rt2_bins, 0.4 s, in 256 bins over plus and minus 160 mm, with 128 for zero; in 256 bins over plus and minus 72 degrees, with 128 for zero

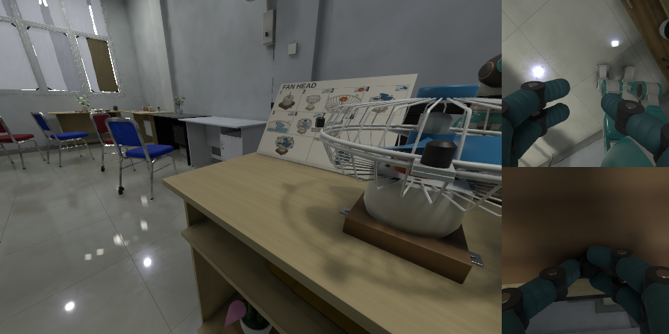R 555 -612 28, 0 0 -100, 80 60 0, 5, tips 0 -12 145, 12 10 147, -12 11 147. L 351 254 294, 0 0 -100, 1 -100 0, 25, tips 0 22 145, 12 -21 146, -12 -21 146. Base. Camera 188 -11 197, 93 -11 -34, -12 -99 0

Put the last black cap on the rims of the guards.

0 127 142 170 128 128 153 255 128 128 128 128 128 128 128 128 128 128 128 128 128 128 128 203 128 128 128 128 128 128 128 128 128 128 128 128
